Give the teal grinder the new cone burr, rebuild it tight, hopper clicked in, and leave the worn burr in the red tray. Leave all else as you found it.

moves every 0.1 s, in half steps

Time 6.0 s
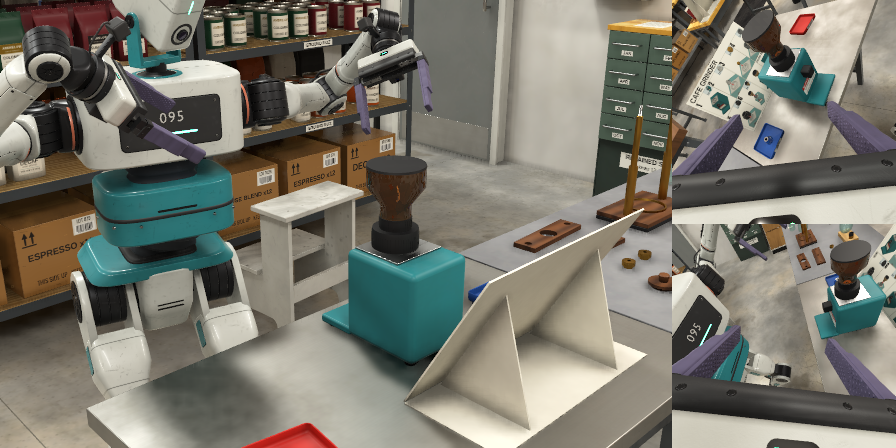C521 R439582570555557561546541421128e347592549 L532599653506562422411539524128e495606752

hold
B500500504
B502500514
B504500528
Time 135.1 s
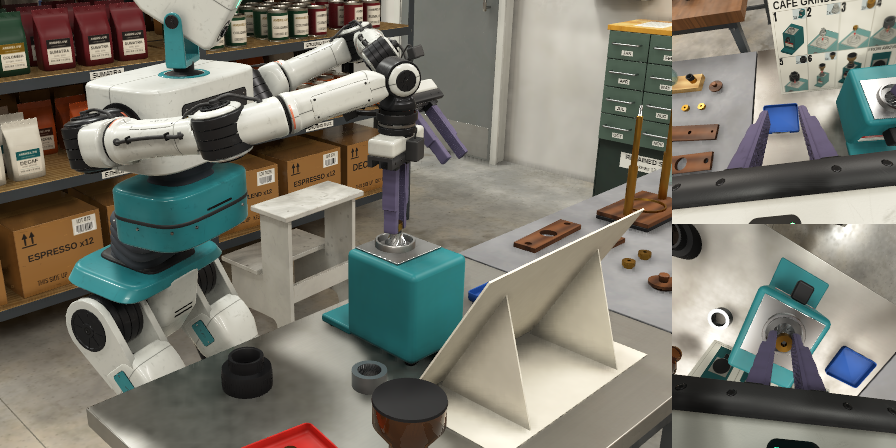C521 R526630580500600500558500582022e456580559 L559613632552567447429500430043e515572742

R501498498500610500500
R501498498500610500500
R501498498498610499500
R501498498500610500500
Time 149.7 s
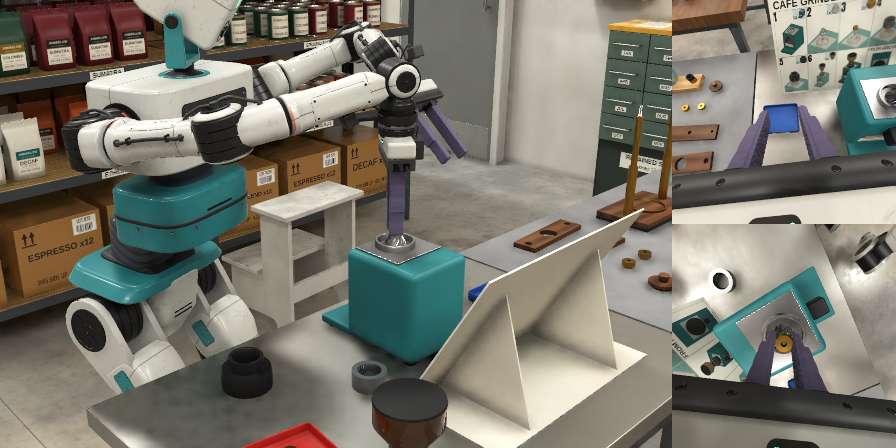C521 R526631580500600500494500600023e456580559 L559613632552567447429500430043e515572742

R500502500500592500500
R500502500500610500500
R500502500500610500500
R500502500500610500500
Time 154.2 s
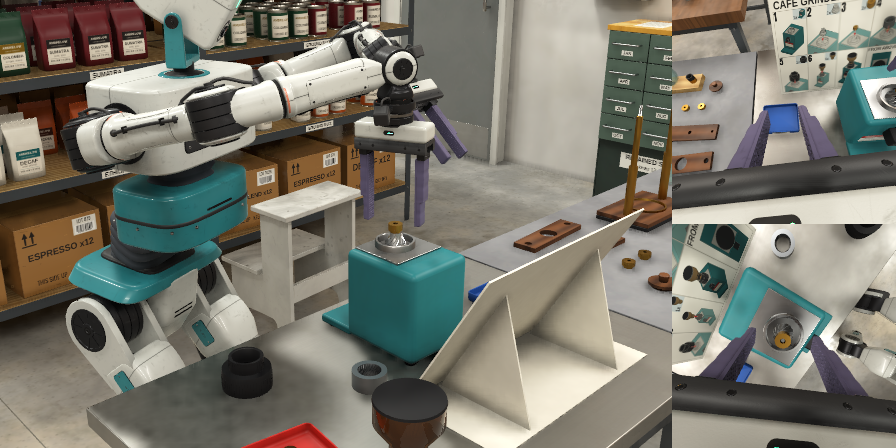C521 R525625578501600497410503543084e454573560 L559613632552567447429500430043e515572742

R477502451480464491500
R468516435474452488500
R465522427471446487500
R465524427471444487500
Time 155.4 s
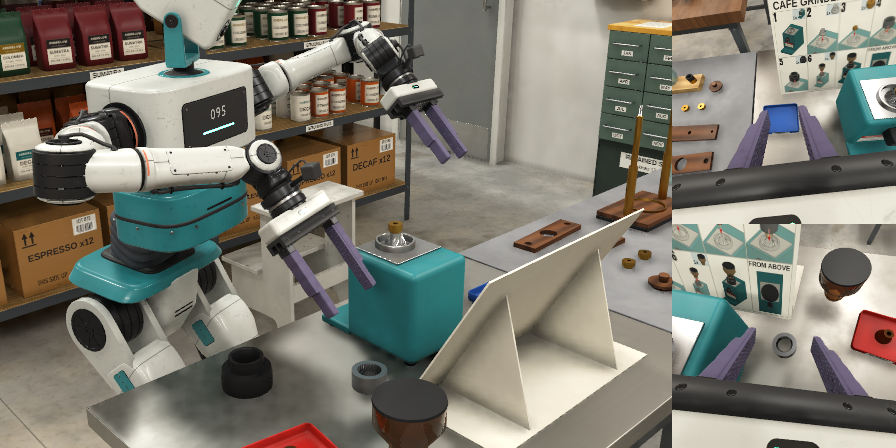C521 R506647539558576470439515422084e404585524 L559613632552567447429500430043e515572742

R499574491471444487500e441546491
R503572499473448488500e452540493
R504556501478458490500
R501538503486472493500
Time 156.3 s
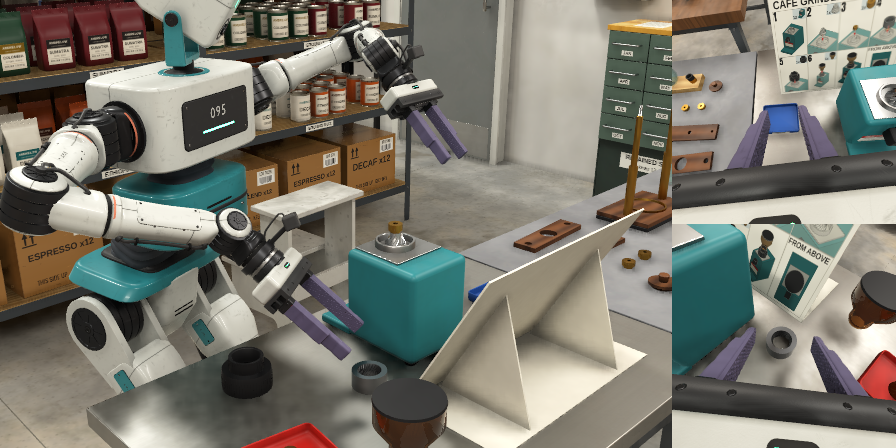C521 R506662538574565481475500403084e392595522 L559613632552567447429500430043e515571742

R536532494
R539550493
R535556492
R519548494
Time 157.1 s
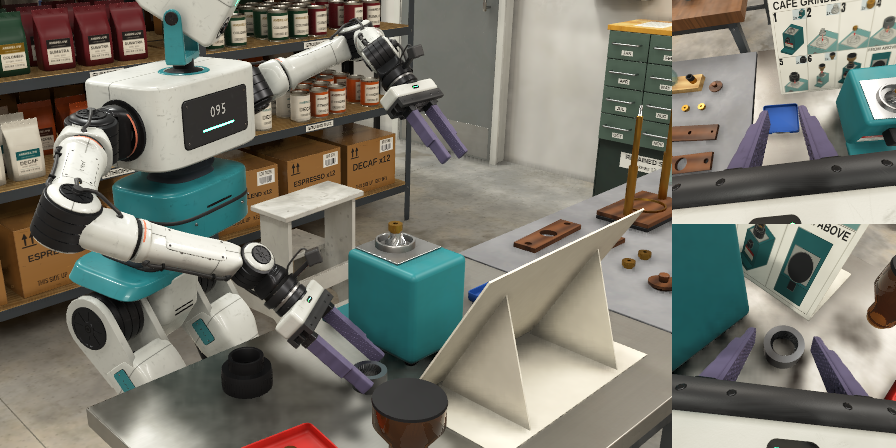C521 R515677537574565481475500403084e402602523 L559613632552567447429500430043e515571742

R498500499500500500460
R500500500500500500460
R500500500500500500460
hold
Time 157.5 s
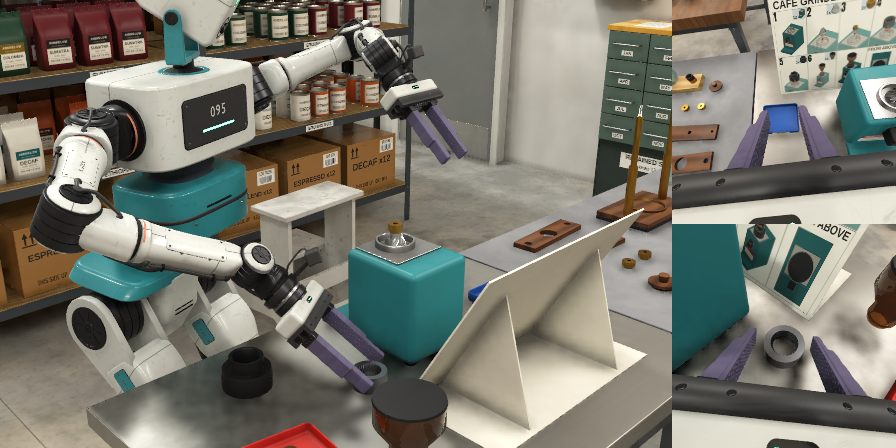C521 R515677537574565481475500403071e402602523 L559613632552567447429500430043e515571742

R500500500500500500460
R500500500500500500490
R500496500500500500490
R500478500500500500490
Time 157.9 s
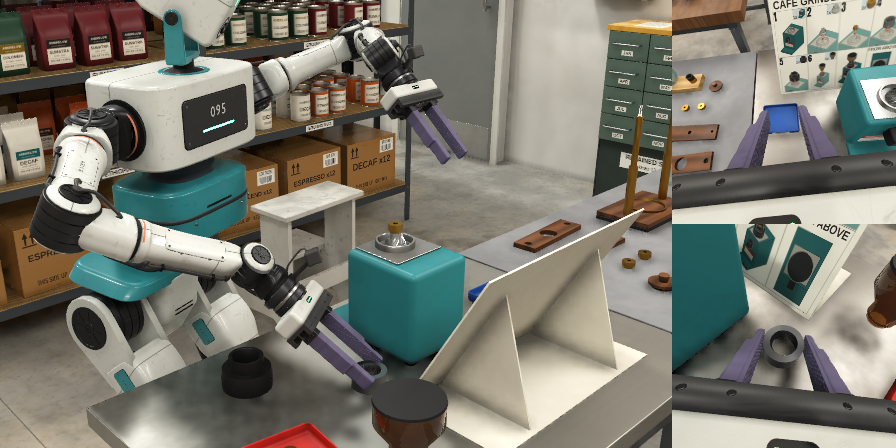C521 R515677537573565481475500403058e402602523 L559613632552567447429500430043e515571742

R500458500
R502450501e495468496
R500454500
R500472500
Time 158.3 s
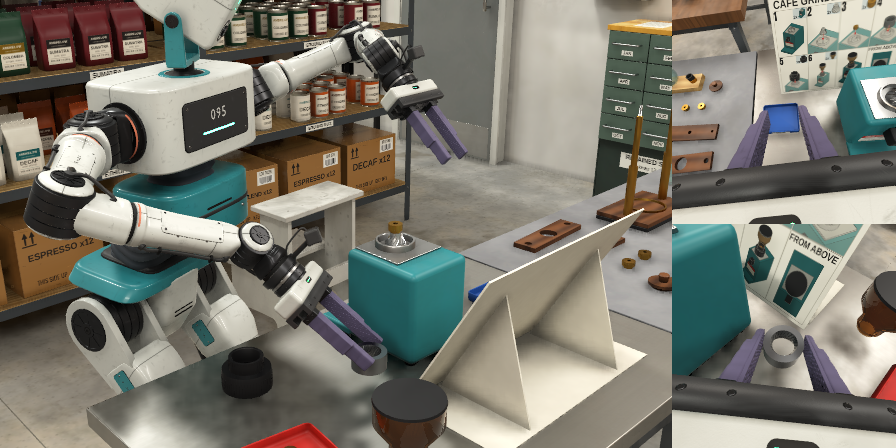C521 R515667536574565481475500403058e400597523 L559613632552567447429500430043e515572742

R500488500
L500500500
hold
R500494500
R499476502500496500500
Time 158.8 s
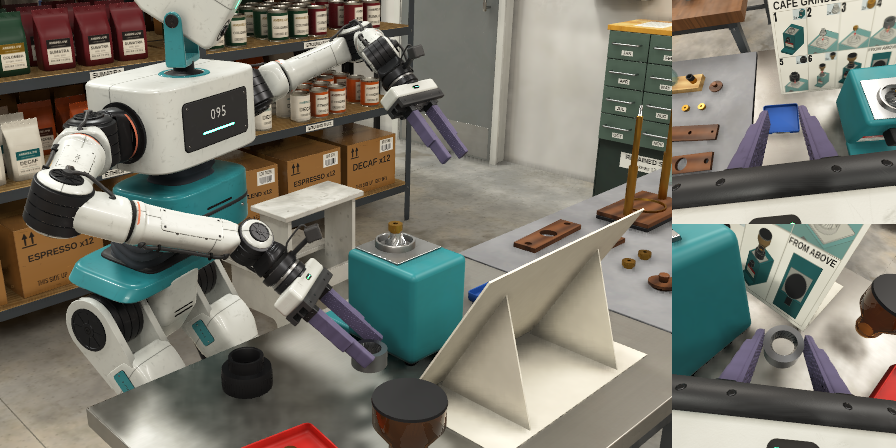C521 R515667536574565481475500403058e400596523 L559613632552567447429500430043e515572742

R501452503498494499500
R502428505498492499500
R503410510500490500500e483454500
R503400514501488498500e484450503
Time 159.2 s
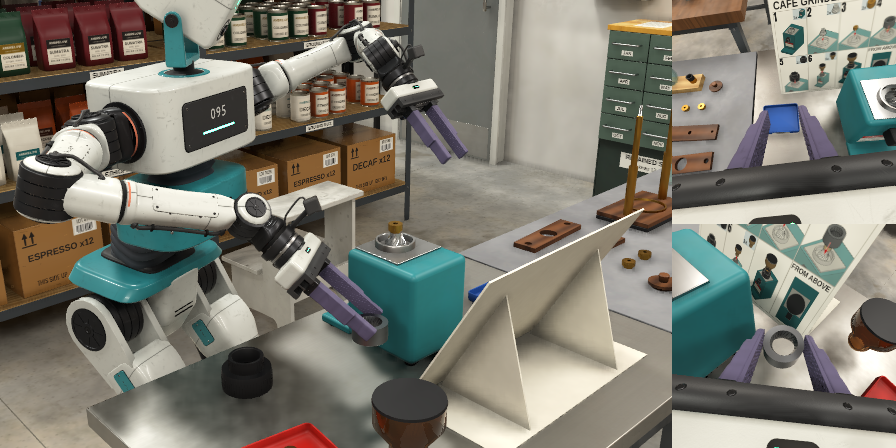C521 R515652538574565485481500402058e397589522 L559613632552567447429500430043e515571742

R505400521501488498500e490454505
R508404531500488500500e497456508
R515404540498488499500
R517414553498488499500
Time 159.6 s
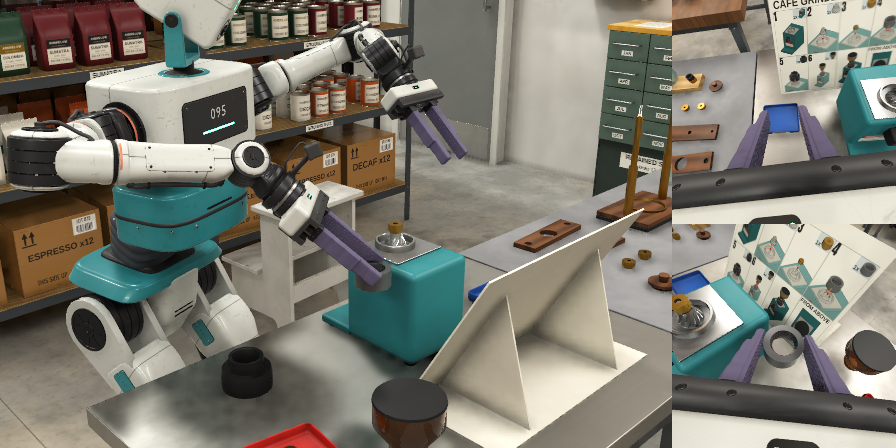C521 R517631544575565492490500400058e396579524 L559613632552567447429500430043e515572742

R521424563501488498500
R524434575501488498500
R527444582501488498500e545462517
R528460591500488500500e553464519
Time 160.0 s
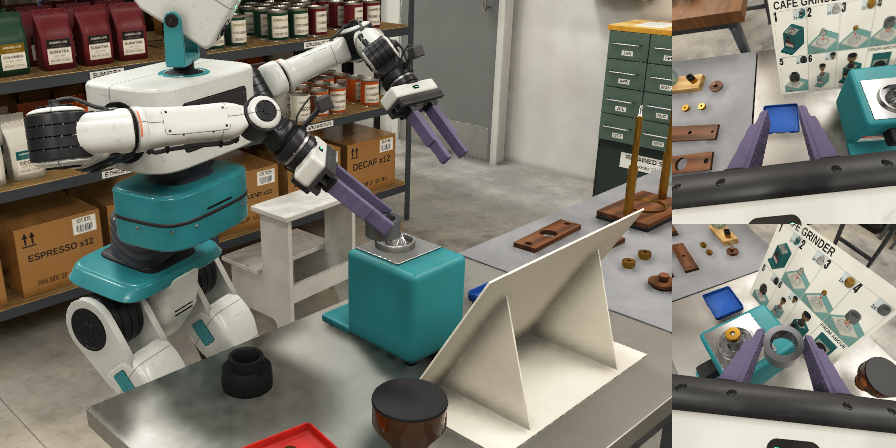C521 R522617560576565499499500400058e404571527 L559613632552567447429500430043e515571742

R528474591500488500500e556472523
R525496584501488498500e550484521
R520512567501490498500
R511526540
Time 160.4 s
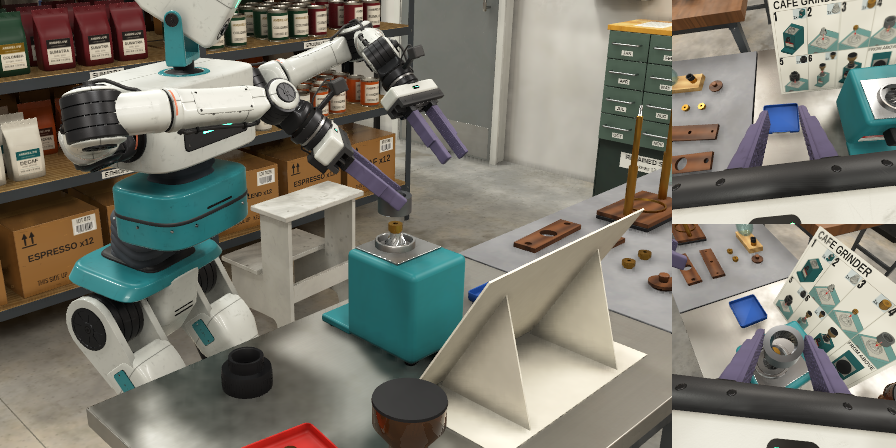C521 R528615578576565506508500400058e415567531 L559613632552567447429500430043e515571742

R503528516500496500500
R499518504
hold
hold
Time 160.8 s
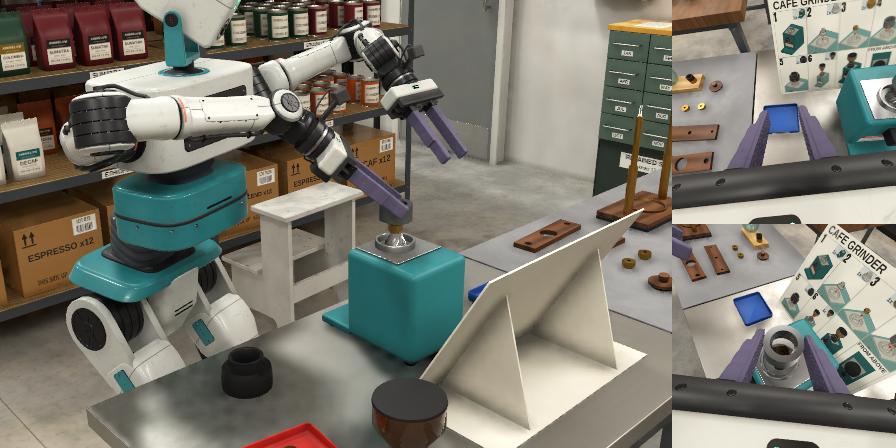C521 R528620580576565507509500400058e417569531 L559613632552567447429500430043e515571742

hold
R501498498501500498500
R501500498
R500512500
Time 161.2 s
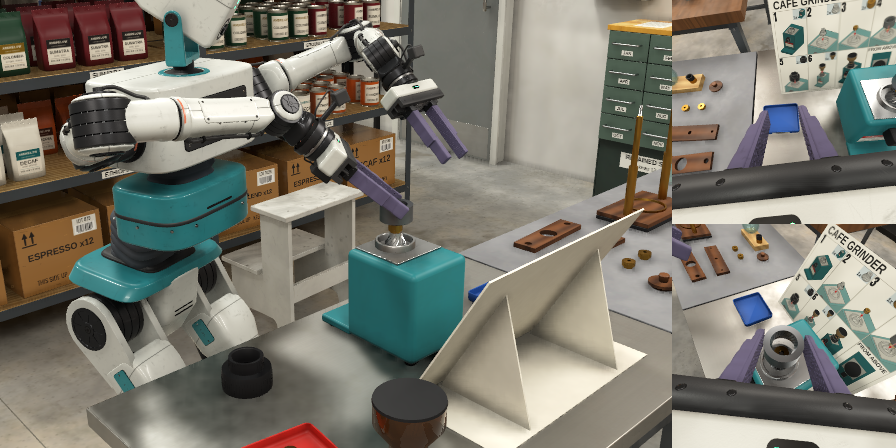C521 R528620580576565507509500400058e417569531 L559613632552567447429500430043e515571742

R500526500
R500534500
R498534499
R498526499
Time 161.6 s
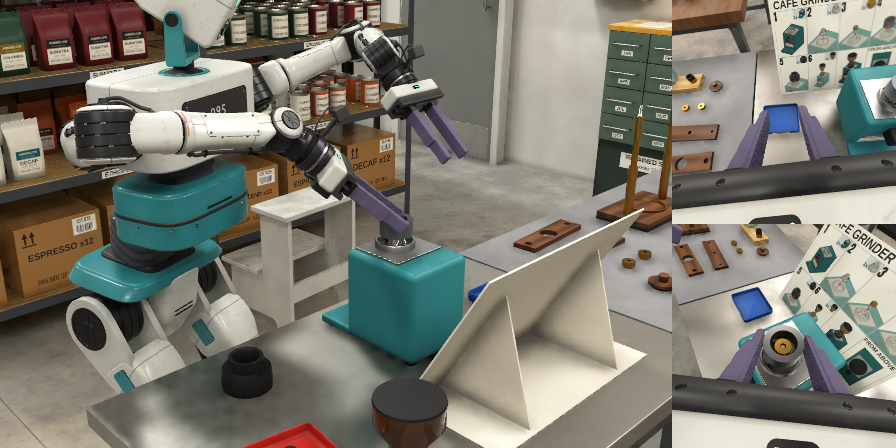C521 R528628580576565507509500400058e418573530 L559613632552567447429500430043e515571742

R498518499e504504501
R498514499
R499512502
R500512500
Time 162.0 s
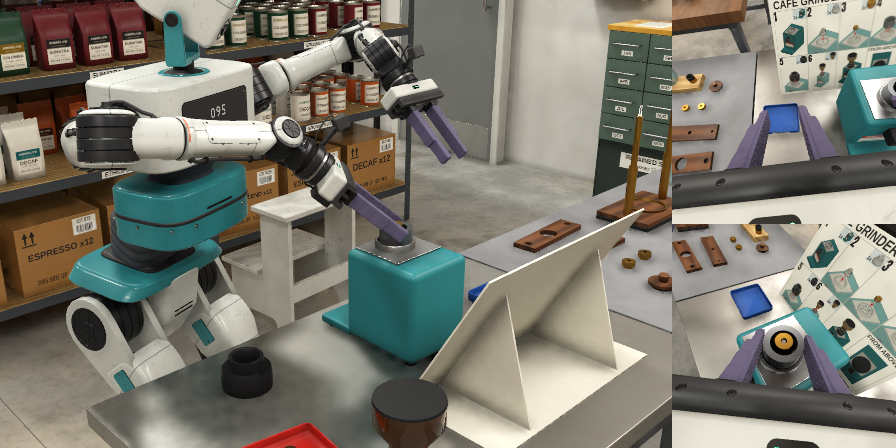C521 R528631580576565507509500400058e418574530 L559613632552567447429500430043e515571742

R500510500
hold
hold
R500502500500500500523
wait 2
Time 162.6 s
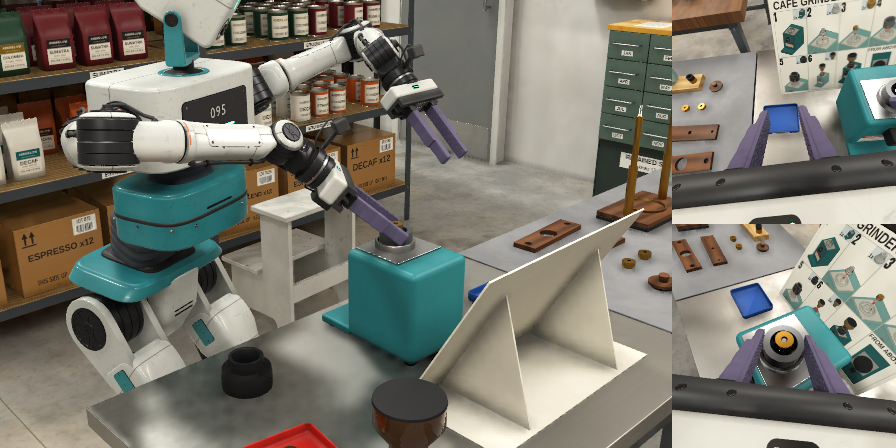C521 R528632580576565507510500400058e419575530 L559613632552567447429500430043e515571742

hold
hold
hold
R499496502
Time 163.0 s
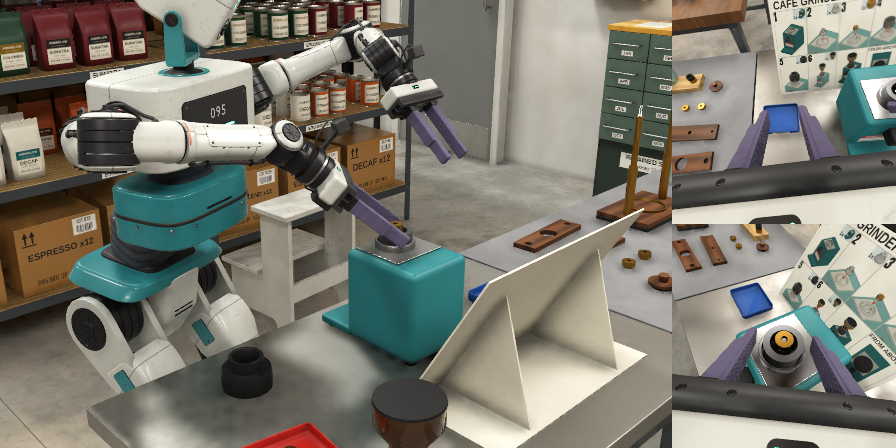C521 R528632580576565507509500400081e419575530 L559613632552567447429500430043e515571742

R499478502
R498458499499500502527
R493452495
R484462490500502506500e484472503
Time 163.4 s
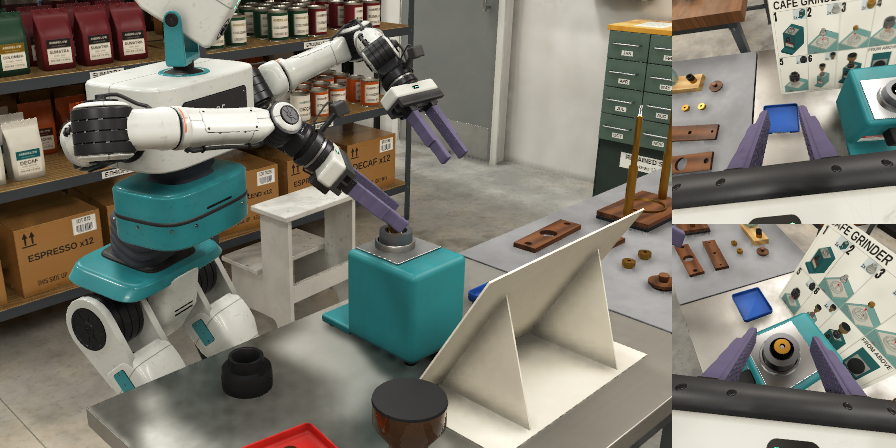C521 R527624579575566507509500400089e417572530 L559613632552567447429500430043e515571742

R463484474501502515500e471476498
R441504459499504521500e455486490
R422522450499506525500e447496487
R414530445500506530500e445502486
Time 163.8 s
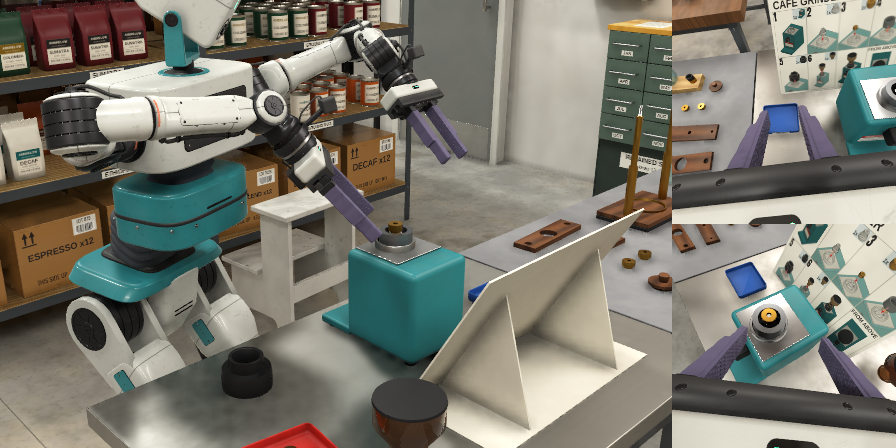C521 R513625570564577504506501400108e408568528 L559613632552567447429500430043e515571742

R411536442499504532500e447508487
R410542443499504532500e453512489
R412546444500506534500e459512491
R413546442498506533500
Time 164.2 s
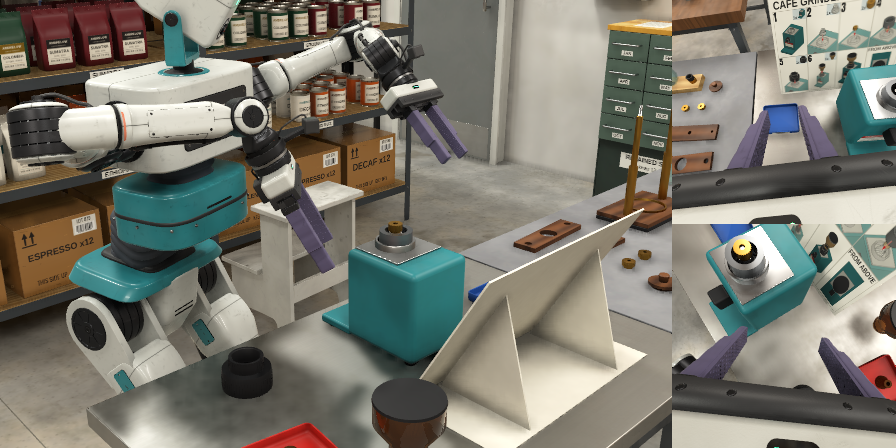C521 R494634558544590503502502400108e397571526 L559613632552567447429500430043e515571742

R413550442499506532500
R413554447499506532500
R417558448498506533500
R421560449498506533500
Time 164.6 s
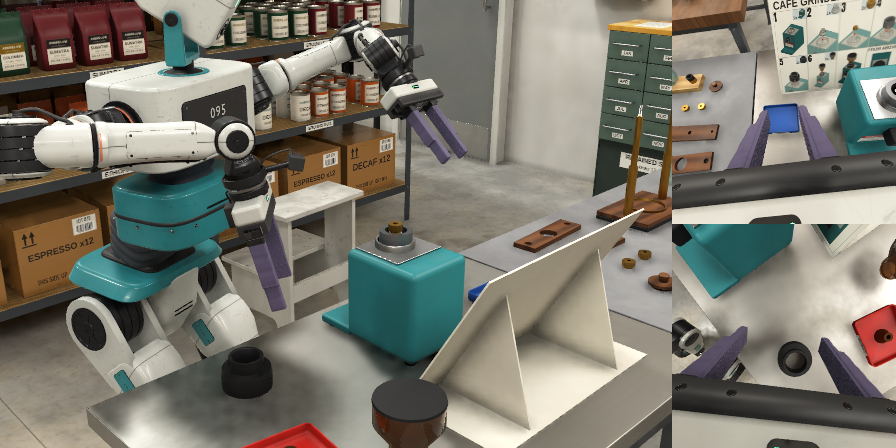C521 R475646546522598501498501400108e389576524 L559613632552567447429500430043e515571742

R426566453499506532500e488510498
R434568459498506529500e499510497
R455558473498506523500
R474546484500504517500
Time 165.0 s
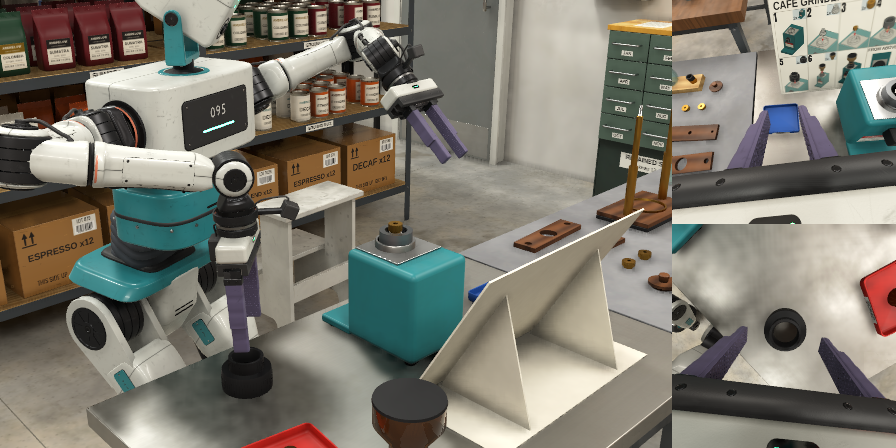C521 R463660539503600500493500400108e388579523 L559613632552567447429500430043e515571742

R489526494
R498508499499500504500
hold
hold
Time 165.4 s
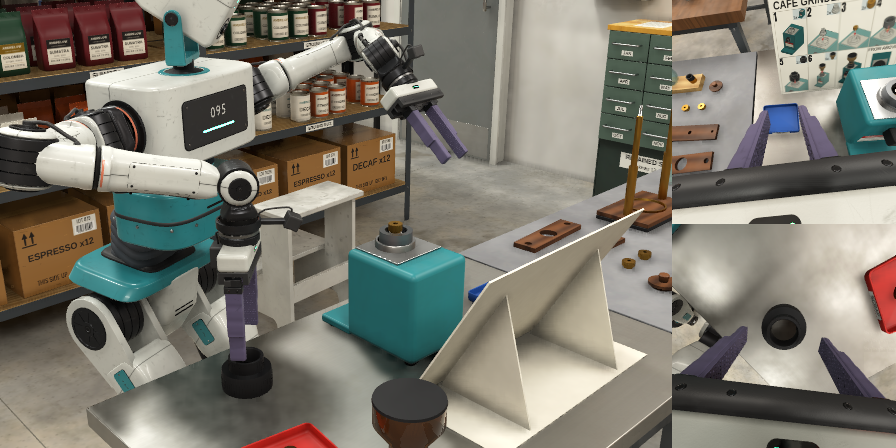C521 R462662539500600500493500400108e390579523 L559613632552567447429500430043e515571742

R500516500
R500534500
R500550500
R500558500
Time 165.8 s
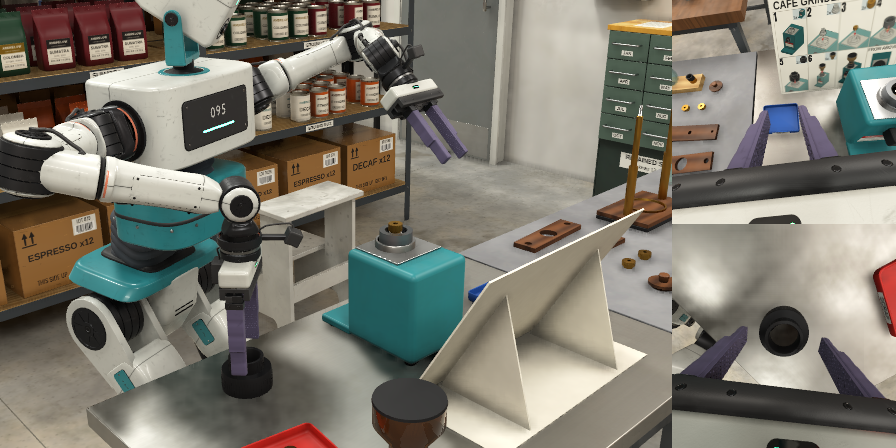C521 R462670539499600500493500400108e392581523 L559613632552567447429500430043e515571742

R500556500
R500548500
R500534500e506502500
R500524500
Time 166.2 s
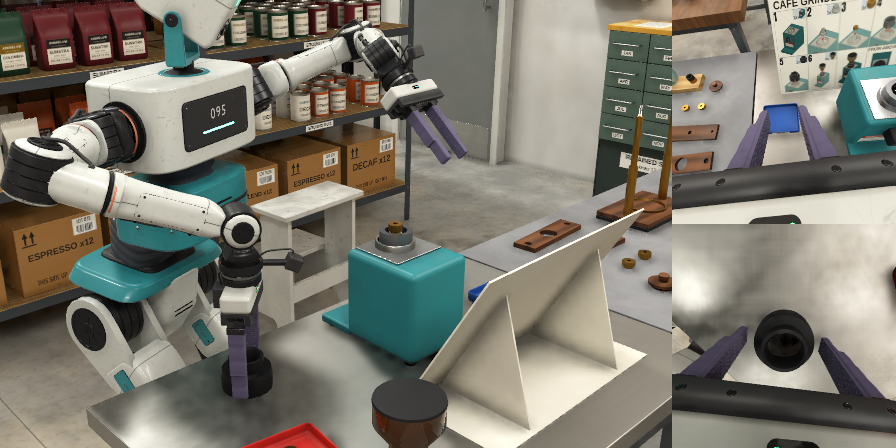C521 R462680539500600500493500400108e394584523 L559613632552567447429500430043e515572742

hold
R500504500
hold
R500500500500500500460
R500498500500500500460
R500500500500500500460
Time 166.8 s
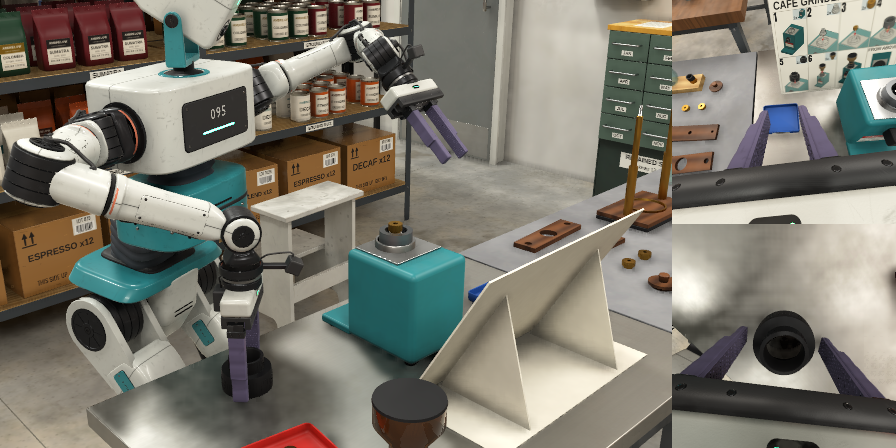C521 R462681539500600500493500400108e395584523 L559613632552567447429500430043e515572742

R500500500
hold
R500500500500500500460
R500500500500500500490
R500500500500500500490
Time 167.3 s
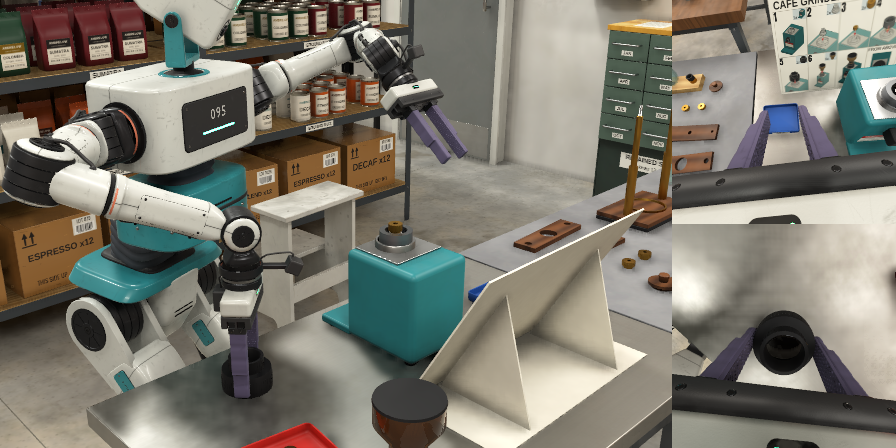C521 R462681539500600500493500400083e395584523 L559613632552567447429500430043e515572742

R500488500500500500490
R500468500
R500456500
R500454500
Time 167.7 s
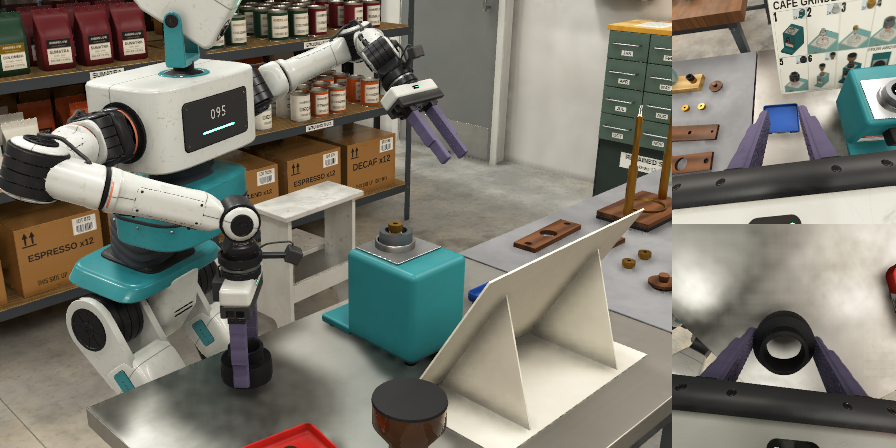C521 R462675539500600500493500400083e393583523 L559613632552567447429500430043e515572742

R500466500500500500500
hold
hold
R500500500
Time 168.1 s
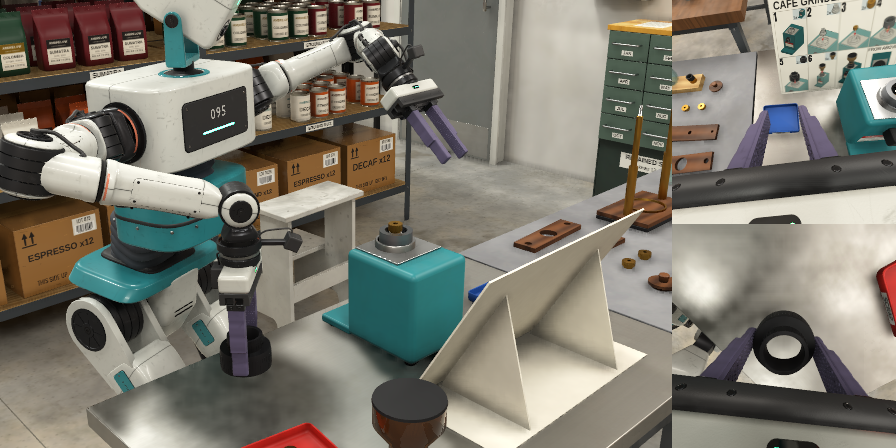C521 R462671539500600500493500400083e392582523 L559613632552567447429500430043e515572742

hold
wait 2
R507480505500492500500
R516456510500482500500
R525436518500474500500
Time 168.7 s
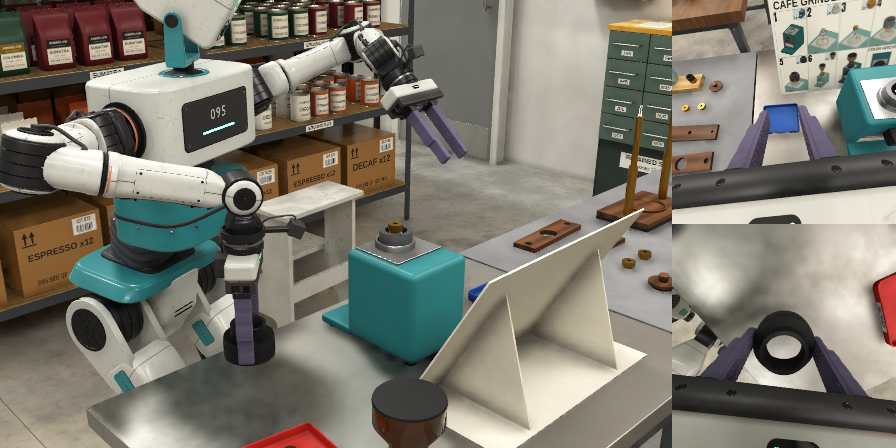C521 R464664540500600500502500400083e393580523 L559613632552567447429500430043e515572742

R535426521500468500500
R542422526500464500500e541462511
R545422529500462500500e546458515
R550426533500462500500
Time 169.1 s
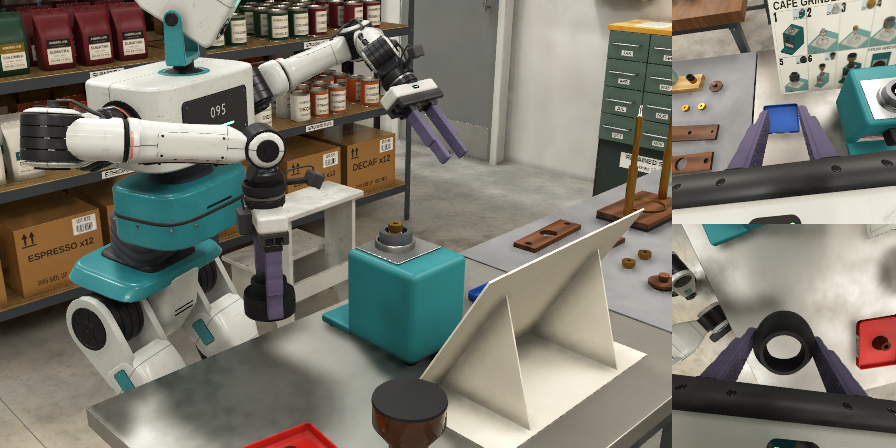C521 R474647546500600500530500404083e400573525 L559613632552567447429500430043e515571742

R553430535500464500500
R557432536500464500500
R560436539500464500500
R563442542500464500500
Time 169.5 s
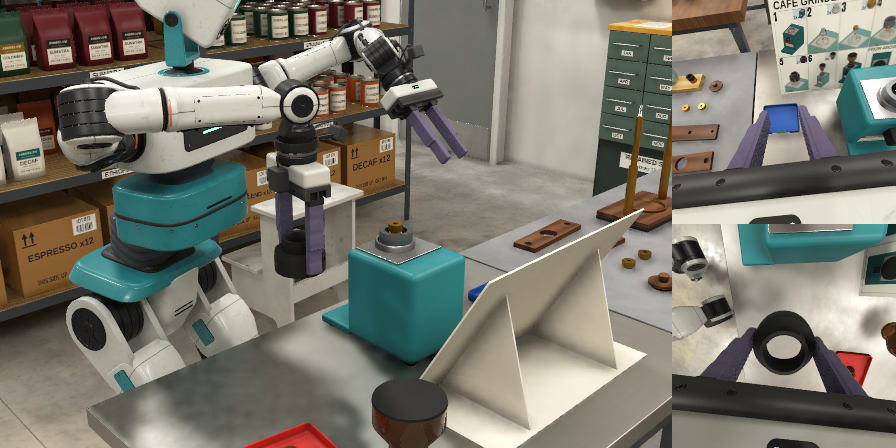C521 R486633554500600500555500416083e413566531 L559613632552567447429500429043e515571742

R565448543500464500500
R569452545500464500500
R571456545499462497500
R573462546499462497500e568484553
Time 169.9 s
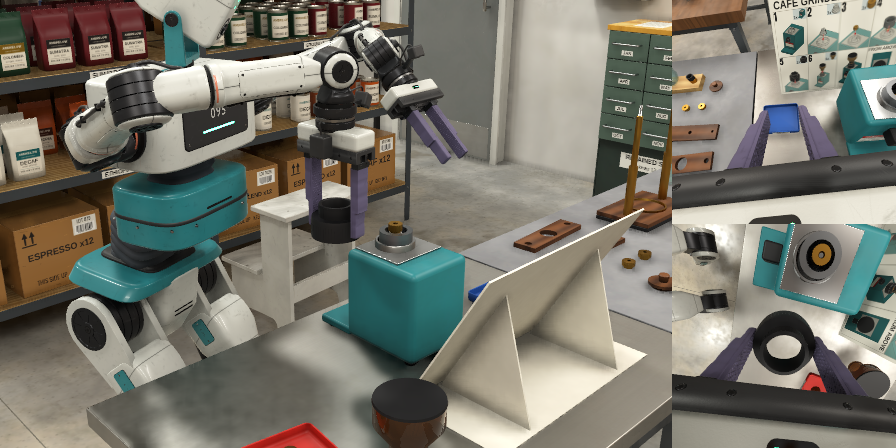C521 R502622564500600500576500435083e429562540 L559613632552567447429500429043e515571742

R574468547500464500500e572488560
R578474550500464500500e573496567
R578484550499464497500
R574498547499466497500
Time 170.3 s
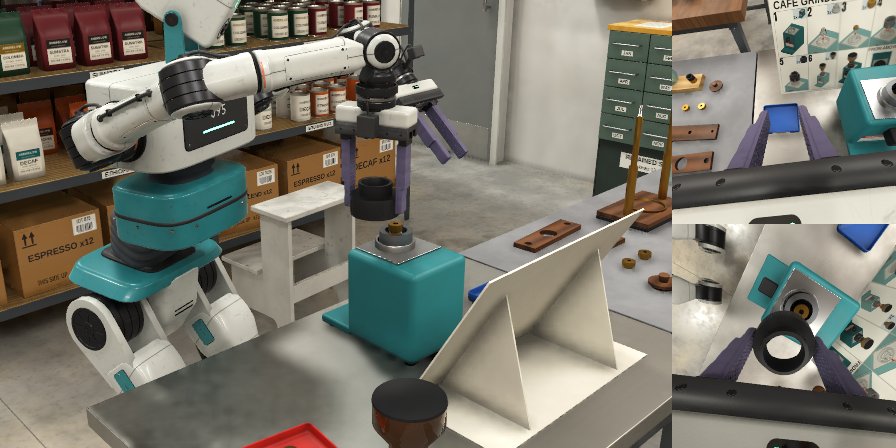C521 R519618575499600500591500459083e445561555 L559613632552567447429500429043e515571742

R564514541501468498500
R542526526499478497500
R518530509499490497500
R504520500501496498500
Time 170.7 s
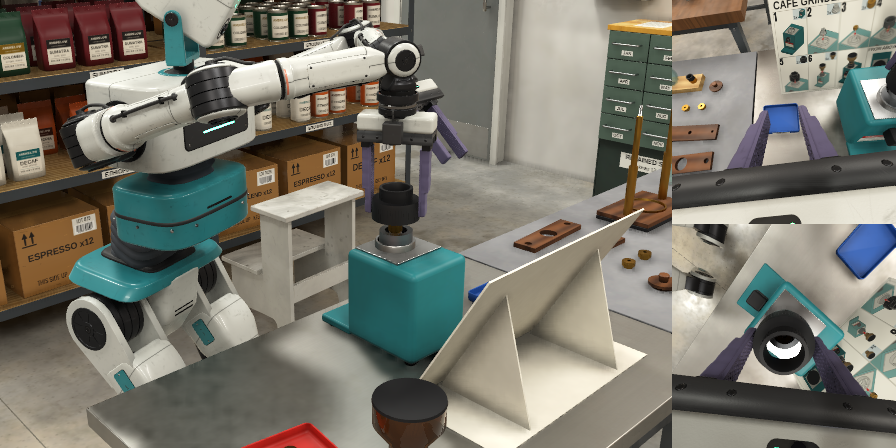C521 R526623580500600500596500472083e454565563 L559613632552567447429500430043e515571742

hold
hold
hold
R500514500
R500528500
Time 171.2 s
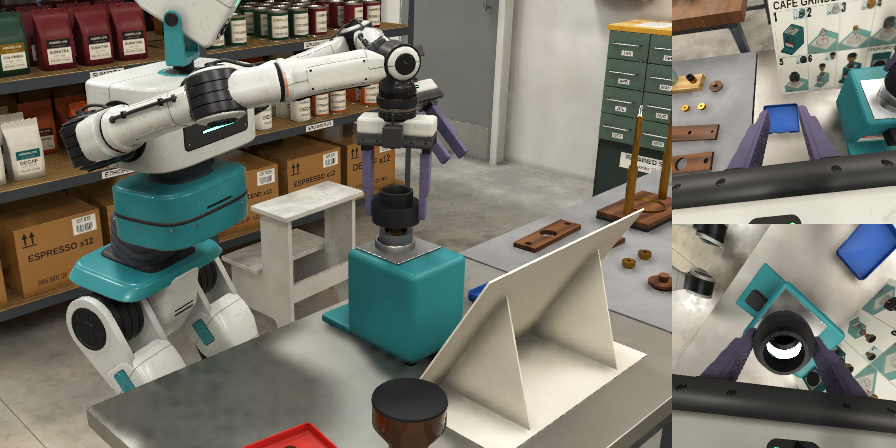C521 R526624580500600500596500472083e453566562 L559613632552567447429500430043e515571742

R500536500
R500534500
R500528500
R500520500
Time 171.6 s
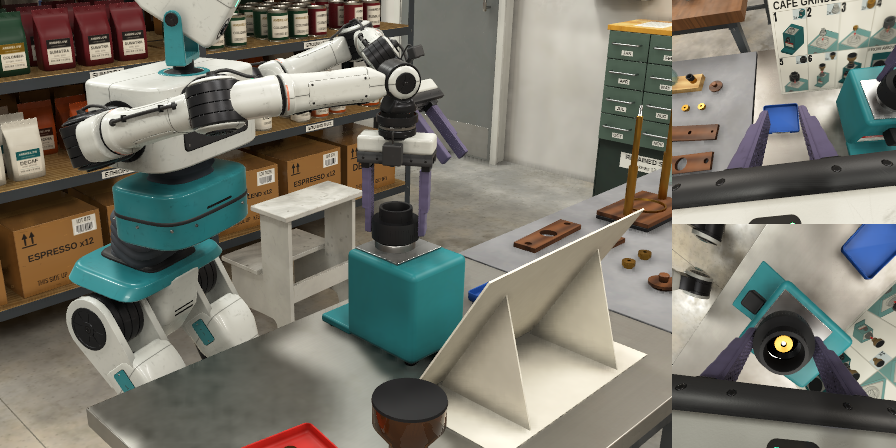C521 R526632580500600500596500472083e454570561 L559613632552567447429500430043e515571742

R500514500
R500512500
hold
hold
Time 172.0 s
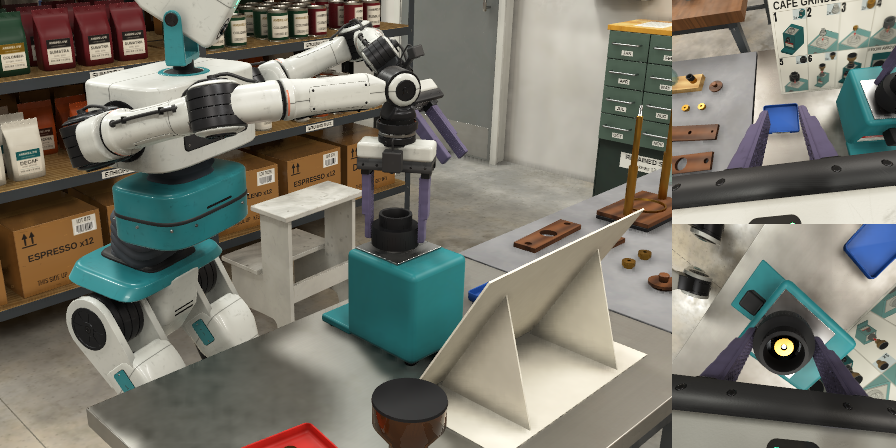C521 R526634580500600500596500472083e454571560 L559613632552567447429500430043e515571742

hold
R500502500500546500500
R500502500500592500500
R500504500500608500500
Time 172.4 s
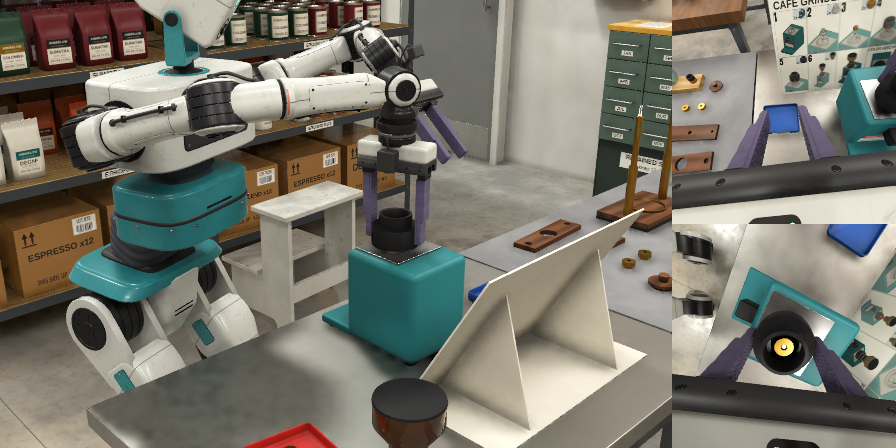C521 R526634580500600500581500442083e454570560 L559613632552567447429500430043e515571742

R500504500500610500500e498486506
R500504500500610500500
R500504500500610500500
R500504500500608500500
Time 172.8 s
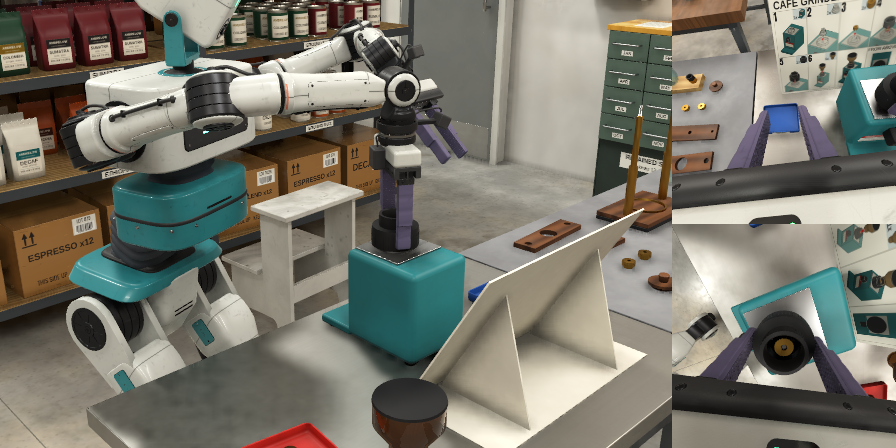C521 R526634580500600500511500401083e453567561 L559613632552567447429500430043e515571742

R500504500500608500500
R500504500500610500500
R500504500500610500500
R500504500500610500500e498484510
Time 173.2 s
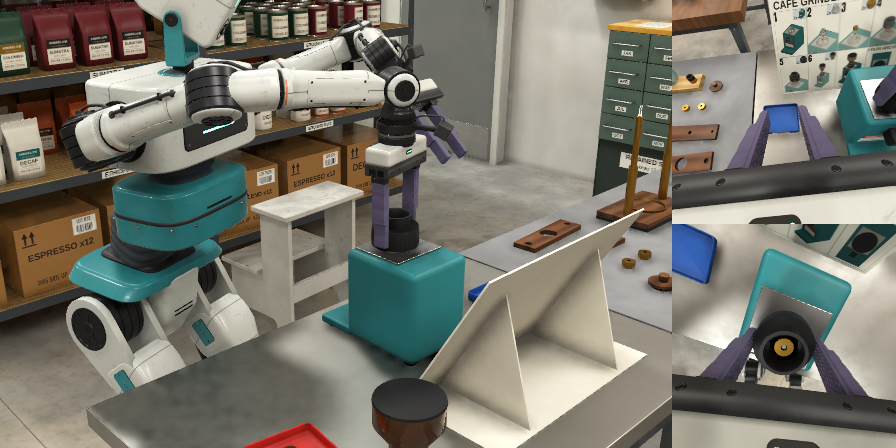C521 R526634580500600500434500425083e453565563 L559613632552567447429500430043e515571742

R500504500500610500500
R500504500500610500500
R500504500500608500500
R500504500500608500500
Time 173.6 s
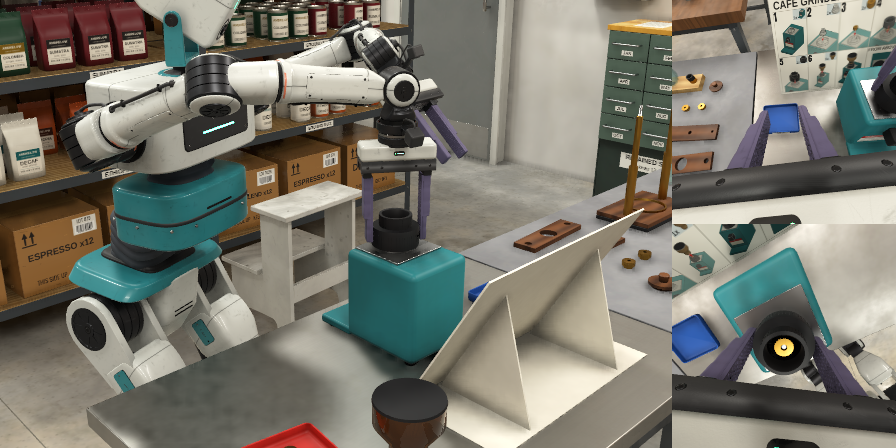C521 R526634580500600500400500498083e453562565 L559613632552567447429500430043e515571742

R500504500500610500500
R500504500500610500500
R500504500500602500500
R500504500500568500500
